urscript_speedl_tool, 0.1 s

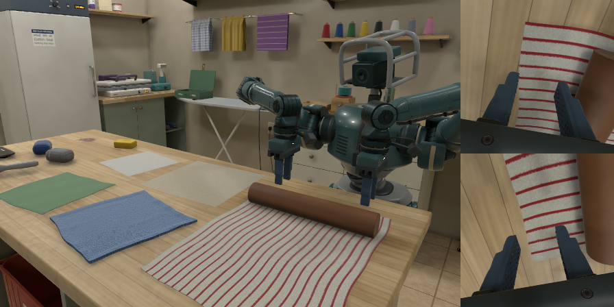R 153 343 915, -1 100 0, -59 -1 -80, 40. L 346 342 776, 0 100 0, -60 0 -80, 40. Base. Camera 398, 0 28 96, 100 0 0

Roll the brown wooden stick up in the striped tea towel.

speedl(in_tool([0.001, -0.002, 0.085, 0.00, 0.00, 0.00]), a=5) # right
rq_move(161) # right
speedl(in_tool([0.002, -0.016, 0.085, 0.00, 0.00, 0.00]), a=5) # left
rq_move(161) # left
set_base([0.000, 0.000, 0.00])
